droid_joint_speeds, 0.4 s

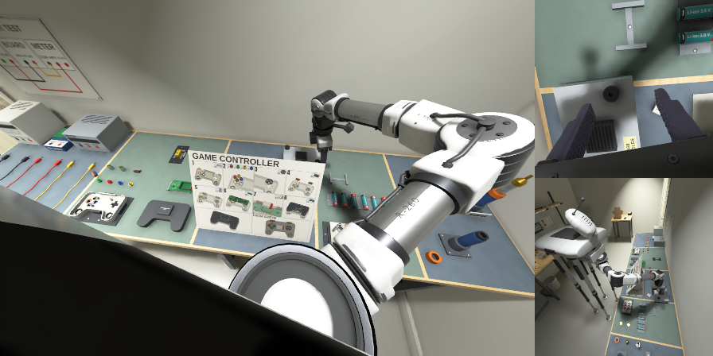R joints 40 110 -110 96 -81 75 121, 789 -2 136, 8 -18 -98, -93 -36 -1, 68. Torso joints 676. Base. Head 21 54. Camera 239 26 659, 56 21 -80, 35 -94 0

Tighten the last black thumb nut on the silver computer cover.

[0.46, -0.09, 0.40, 0.70, -0.69, -0.09, -1.20, 0.28, -0.004, 0.000, 0.000, 0.000, 0.00, 0.00]
